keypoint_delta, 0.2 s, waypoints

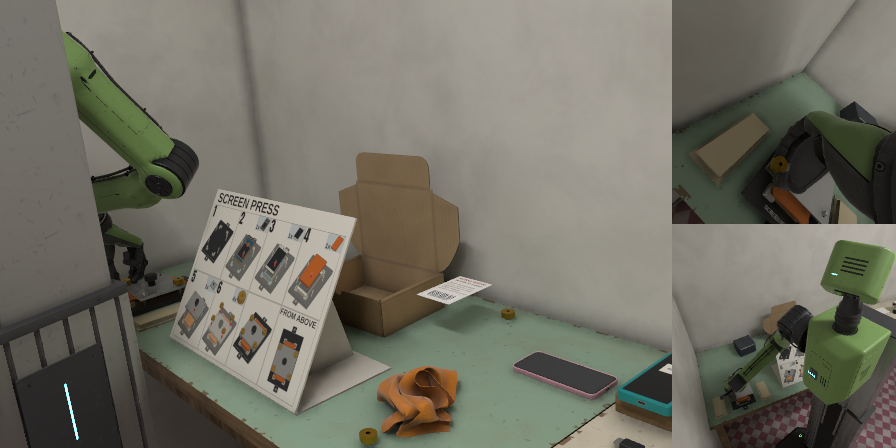R -527 477 1481, -4 100 -7, 63 8 77, 23, tips 13 27 124, 24 66 125, 6 64 124, -10 41 57. Base. Camera 528, -3 26 97, 99 10 0

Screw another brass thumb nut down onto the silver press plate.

R495500500526500486487500513t500500500i500500499m500502500r500500500 B500500500
